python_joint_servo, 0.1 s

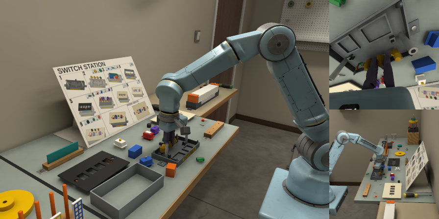R joints -34 29 -6 98 -13 62 21, 507 252 38, 0 1 -100, 21 98 0, 13. Torso joints 405. Camera 125 903 437, 49 -80 -34, -84 -54 5
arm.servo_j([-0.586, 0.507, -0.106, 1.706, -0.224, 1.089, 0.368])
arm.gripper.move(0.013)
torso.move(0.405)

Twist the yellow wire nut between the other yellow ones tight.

arm.servo_j([-0.670, 0.521, -0.236, 1.695, -0.150, 1.105, 0.792])
arm.gripper.move(0.011)
